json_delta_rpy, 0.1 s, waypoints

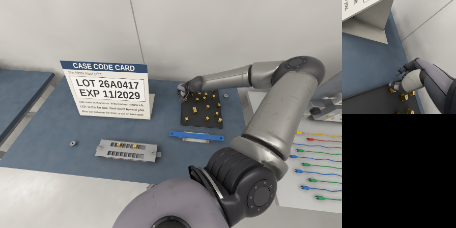R 497 -269 76, -1 0 -100, 99 14 -1, 10, tips 13 23 105, 13 56 106, 5 36 62, -8 34 55. Base. Head -25 59. Camera 111 -31 644, 46 -21 -86, -42 -91 0

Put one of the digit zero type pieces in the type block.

{"arm": {"position": {"x": 7.1, "y": -23.4, "z": -3.3}, "rotation": {"roll": -0.2, "pitch": -0.3, "yaw": -8.9}, "grip": 0.12, "thumb": {"thumb_x": 0.1, "thumb_y": -0.2, "thumb_z": 0.0}, "index": {"index_x": -1.1, "index_y": -0.3, "index_z": -0.2}, "middle": {"middle_x": 0.9, "middle_y": -0.7, "middle_z": -0.6}, "ring": {"ring_x": 0.0, "ring_y": 0.0, "ring_z": -0.7}}, "base": {"forward": 0.6, "left": 0.0, "turn_left": 0.0}, "head": {"pan": 0.1, "tilt": -0.2}}
